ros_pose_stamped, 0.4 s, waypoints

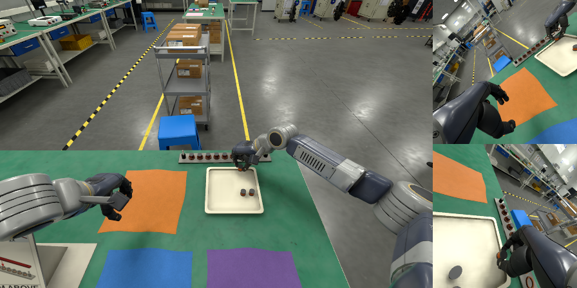R 585 -92 54, -1 1 -100, 64 76 0, 6, tips 15 31 124, 15 61 126, 7 44 64, -10 42 57, -22 41 51. L 357 241 173, 0 0 -100, -100 0 0, 42, tips 15 -18 125, 23 -75 125, 6 -75 125, -10 -40 66, -21 -39 60. Base. Head 0 43. Camera 116 0 611, 73 0 -68, 0 -100 0
right_pose: {position: {x: 0.5854, y: -0.0922, z: 0.0537}, orientation: {x: -0.343, y: -0.939, z: -0.002, w: 0.004}}
right_gripper: {position: 0.0063}
right_thumb: {thumb_x: 0.0147, thumb_y: 0.0309, thumb_z: 0.1243}
right_index: {index_x: 0.0154, index_y: 0.0608, index_z: 0.1256}
right_middle: {middle_x: 0.0066, middle_y: 0.0437, middle_z: 0.0637}
right_ring: {ring_x: -0.0095, ring_y: 0.0415, ring_z: 0.0569}
right_little: {little_x: -0.0217, little_y: 0.0413, little_z: 0.0514}
left_pose: {position: {x: 0.3570, y: 0.2410, z: 0.1730}, orientation: {x: -0.709, y: 0.705, z: -0.001, w: 0.001}}
left_gripper: {position: 0.0417}
left_thumb: {thumb_x: 0.0154, thumb_y: -0.0183, thumb_z: 0.1246}
left_index: {index_x: 0.0235, index_y: -0.0750, index_z: 0.1254}
left_middle: {middle_x: 0.0063, middle_y: -0.0751, middle_z: 0.1253}
left_ring: {ring_x: -0.0098, ring_y: -0.0400, ring_z: 0.0659}
left_little: {little_x: -0.0214, little_y: -0.0388, little_z: 0.0598}
base: {forward: 0.0000, left: 0.0000, turn_left: 0.000}
head: {pan: 0.000, tilt: 0.749}

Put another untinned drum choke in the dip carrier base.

right_pose: {position: {x: 0.6402, y: -0.1011, z: 0.0601}, orientation: {x: -0.402, y: -0.916, z: 0.001, w: 0.001}}
right_gripper: {position: 0.0000}
right_thumb: {thumb_x: 0.0156, thumb_y: 0.0394, thumb_z: 0.1222}
right_index: {index_x: 0.0166, index_y: 0.0521, index_z: 0.1231}
right_middle: {middle_x: 0.0066, middle_y: 0.0448, middle_z: 0.0629}
right_ring: {ring_x: -0.0106, ring_y: 0.0425, ring_z: 0.0560}
right_little: {little_x: -0.0214, little_y: 0.0413, little_z: 0.0512}
left_pose: {position: {x: 0.3573, y: 0.2413, z: 0.1726}, orientation: {x: -0.709, y: 0.705, z: -0.001, w: 0.001}}
left_gripper: {position: 0.0416}
left_thumb: {thumb_x: 0.0153, thumb_y: -0.0184, thumb_z: 0.1246}
left_index: {index_x: 0.0235, index_y: -0.0749, index_z: 0.1254}
left_middle: {middle_x: 0.0063, middle_y: -0.0747, middle_z: 0.1253}
left_ring: {ring_x: -0.0099, ring_y: -0.0399, ring_z: 0.0658}
left_little: {little_x: -0.0212, little_y: -0.0388, little_z: 0.0598}
head: {pan: 0.002, tilt: 0.750}
